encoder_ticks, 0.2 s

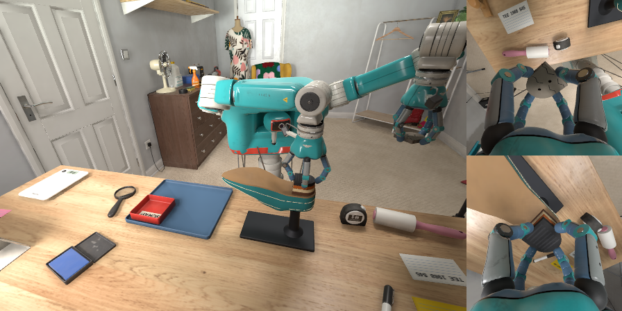R joints 112 19 -84 56 112 -91 -15, 522 15 209, -2 1 -100, 28 96 0, 49, tips 0 -31 122, 30 0 123, 0 31 123, -28 0 122. L joints 116 66 -87 84 -64 99 -31, 497 279 310, 0 0 -100, 28 -96 0, 49, tips 0 31 123, 31 0 123, 0 -31 123, -27 0 123. Torso joints 330. Base. Camera 1024 -154 543, -89 -3 -46, -1 100 -5
3326,2262,1094,2680,3318,1013,1881,49,0,-31,122,30,0,123,0,31,123,-28,0,122,3367,2802,1055,3007,1325,3174,1696,49,0,31,123,31,0,123,0,-31,123,-27,0,123,330,0,0,2048

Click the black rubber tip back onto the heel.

3326,2264,1094,2683,3317,1013,1882,52,0,-33,122,32,0,123,0,34,123,-30,0,122,3367,2802,1055,3007,1325,3174,1696,34,0,11,115,-1,-4,107,-4,1,107,1,-4,108,330,0,0,2048
